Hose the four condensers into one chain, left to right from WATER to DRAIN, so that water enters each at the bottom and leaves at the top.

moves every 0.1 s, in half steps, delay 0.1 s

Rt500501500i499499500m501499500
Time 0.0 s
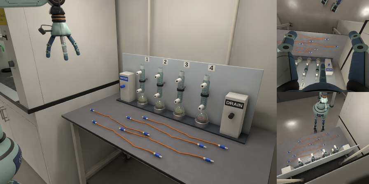C521 R409536474500600500457500590142t500418647i571541647m429541647e335488431

Rt500504500i493496501m507496501
Rt500509502i477487506m523487506
Rt500510502i475486505m525486505
Rt500511502i475486503m525486503
Rt500509501i475486500m525486500
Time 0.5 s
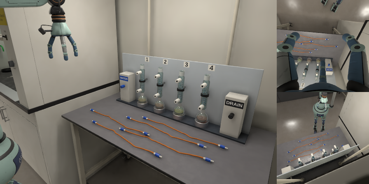C521 R409536474500600500457500590108t500428649i549529652m451529652e335488431

Rt500509500i477487498m523487498
Rt500509499i480488497m520488497
Rt500511498i481489496m519489496
Rt500511498i483490496m517490496
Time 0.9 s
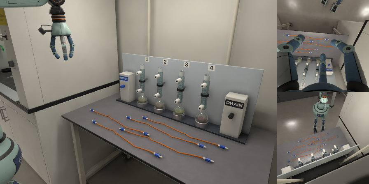C521 R409536474500600500457500590060t500440649i523513650m477513650e335488431

hold
hold
hold
hold
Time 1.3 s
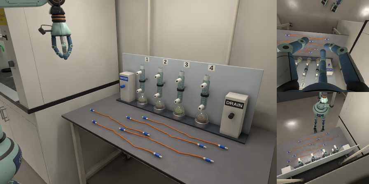C521 R409536474500600500457500590032t500449647i509505647m491505647e335488431

B501499501
B503497502
B506493505
B509489507
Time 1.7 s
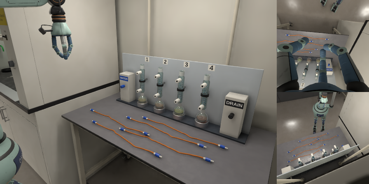C521 R410536474500600499456500590032t500449647i509505647m491505647e337488430

B513485510
B516482512
B518480514
B520477516
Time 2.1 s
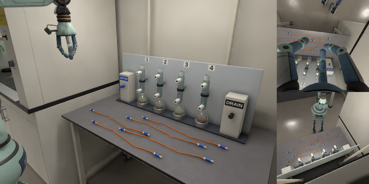C521 R418536473500600499453500588032t500449647i509505647m491505647e346488427

B523474518
B526471520
B528469521
B529468522
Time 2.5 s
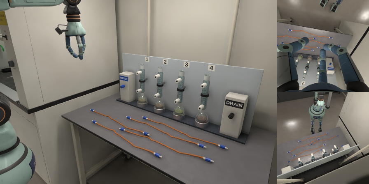C521 R430536472500600499448500585032t500449647i509505647m491505647e362488421

B531466524
B533464525
B533463525
B534462526
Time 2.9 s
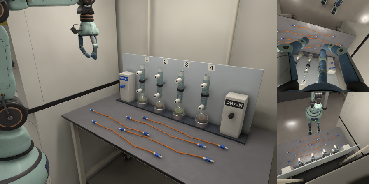C521 R447536471500600499442500581032t500449647i509505647m491505647e382488416

B534462526
B535462527
B534463526
B534463526
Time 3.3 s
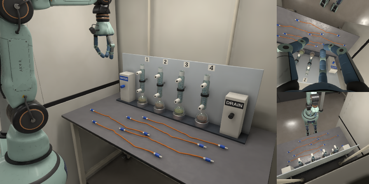C521 R464536472500600499435500576032t500449647i509505647m491505647e404488411

B533464525
B532465524
B530466523
B528468522
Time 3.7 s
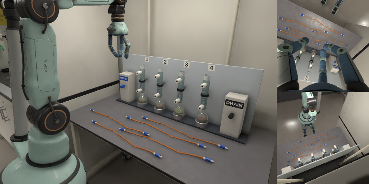C521 R480536474500600499430500571032t500449647i509505647m491505647e424488409

B526470521
B525472519
B523475517
B520478515
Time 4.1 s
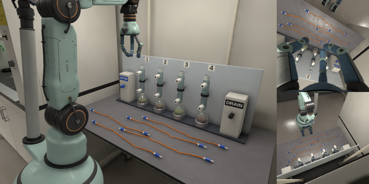C521 R493536476500600499426500567032t500449647i509505647m491505647e441488408

B517481513
B514484511
B511487509
B508490507
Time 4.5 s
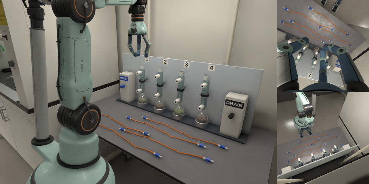C521 R500536478500600499424500564032t500449647i509505647m491505647e451488408

B506494505
hold
hold
hold
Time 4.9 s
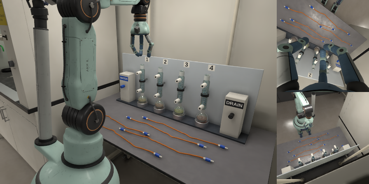C521 R501536479500600499423500564032t500449647i509505647m491505647e453488408

hold
hold
hold
hold
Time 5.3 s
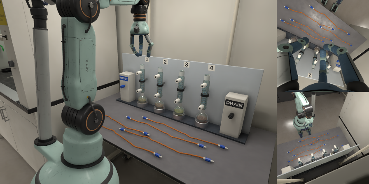C521 R501536479500600499423500564032t500449647i509505647m491505647e453488408

hold
R498510505
R495522512500498500500
R491540522500494500500
R487560533502490499500
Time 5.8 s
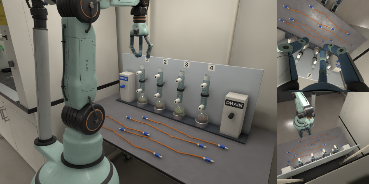C521 R501539480500600499422500563032t500449647i509505647m491505647e453488409

R484578544502480499500
R481588547504468498500
R478594551505460497500
R478594551505456497500
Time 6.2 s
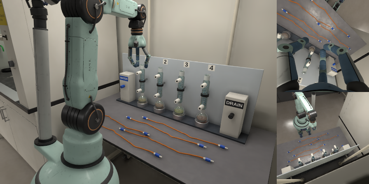C521 R497557490501600501412500547031t500449647i509505647m491505647e456488413

R478594551506454499500
R480594550506452499500
R480592550506452499500
R480592550506454499500
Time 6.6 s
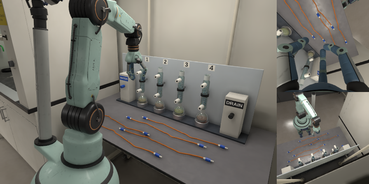C521 R492578501501600504401500514031t500449647i509505647m491505647e460490423

R482594549506454499500
R481594547506452499500
R480596550505452502500
R482596549505452502500
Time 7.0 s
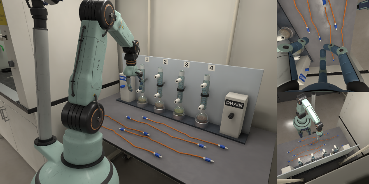C521 R488598511499600508402500478031t500449647i509505647m491505647e464495437

R482596549505452502500
R483594546505454502500
R483596546505456502500
R484598544505458502500
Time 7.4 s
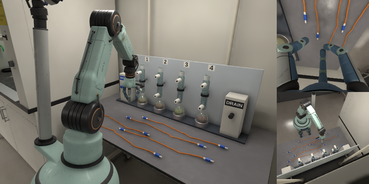C521 R484619522494599509416499446031t500449647i509505647m491505647e468505453

R487588538505470502500
R492574529504482503500
R495554516503492501500
R497534508
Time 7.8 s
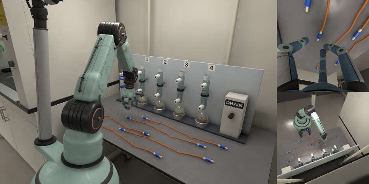C521 R481637529490599509428499430031t500449647i509505647m491505647e471514464

hold
R500504500
hold
hold
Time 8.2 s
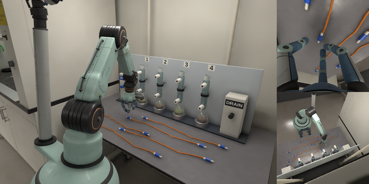C521 R481640530490599510428500430031t500449647i509505647m491505647e471515465

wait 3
R500504500t500505500i496498500m504498500
R500512500
R501524502t500505500i496497500m504497500
R501534502500502500500t500505500i496498500m504498500
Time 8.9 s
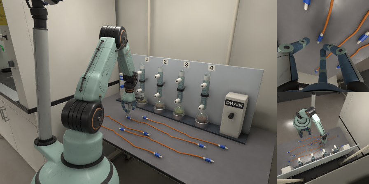C521 R481642529490599510428500430026t500453647i507504647m493504647e472517466

R501540502t500505499
R502540499t500505500i497499499m503499499
R502534499t500505500
R500528500t500505500
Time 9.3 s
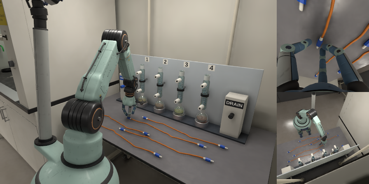C521 R481650530490599510428500431021t500459647i507503648m493503648e473521470

R500520500t500505500
R500514500t500505500
R500508500t500505500
Rt500505500
